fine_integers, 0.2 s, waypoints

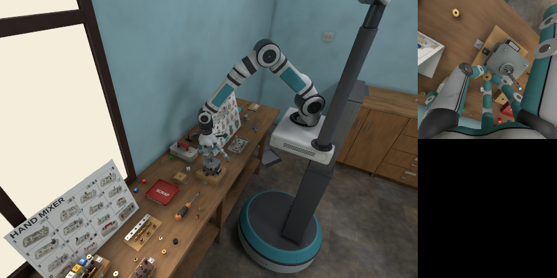R 460 305 121, -14 1 -99, 32 95 -4, 17, tips 0 -17 147, 112 -36 129, 9 12 147, -10 14 147, -113 -36 129. Base. Camera -24 1137 958, 41 -69 -60, -86 -52 2
45966,30464,12098,-4958,-29652,254,1668,0,-1665,14724,11250,-3602,12933,942,1250,14742,-963,1367,14707,-11258,-3622,12916,0,0,0

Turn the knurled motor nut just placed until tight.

45931,30445,12084,-7394,-29124,106,25,0,-1565,14625,11319,-3621,12862,842,1150,14642,-663,867,14607,-11275,-3622,12905,-3,-17,-1
